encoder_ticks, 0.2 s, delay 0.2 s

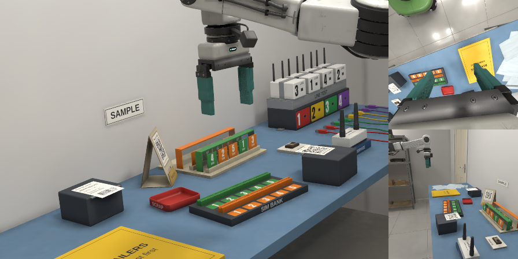R joints -94 84 76 84 -82 -103 12, 659 414 334, 0 0 -100, 0 100 0, 94. Torso joints 520. Base. Camera -261 1256 607, 75 -61 -25, -65 -76 -8
973,3003,2917,3000,1111,880,2188,94,520,0,0,2048

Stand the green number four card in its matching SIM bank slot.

973,3003,2917,3001,1111,879,2188,94,520,73,-45,2048
